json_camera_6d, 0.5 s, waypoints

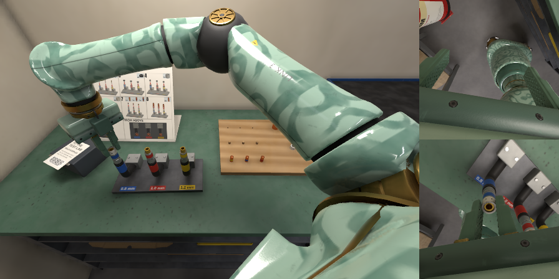R -263 24 455, 0 72 69, 58 -57 59, 20. L -409 186 114, 0 72 69, 77 -45 46, 110. Base. Head -40 44. Camera 512, 0 -72 -69
{"right": {"position": [-0.263, 0.024, 0.455], "rotation": [-0.816, -0.399, 0.419, 0.579, -0.565, 0.588], "gripper": 0.020}, "left": {"position": [-0.409, 0.186, 0.114], "rotation": [-0.644, -0.531, 0.551, 0.765, -0.447, 0.463], "gripper": 0.110}, "base": [0.000, 0.000, 0.000], "head": [-0.698, 0.766]}

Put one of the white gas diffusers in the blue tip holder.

{"right": {"position": [-0.263, 0.024, 0.455], "rotation": [-0.815, -0.400, 0.419, 0.579, -0.565, 0.588], "gripper": 0.031}, "left": {"position": [-0.409, 0.186, 0.114], "rotation": [-0.644, -0.531, 0.551, 0.765, -0.447, 0.463], "gripper": 0.110}, "base": [0.000, 0.000, 0.000], "head": [-0.698, 0.766]}
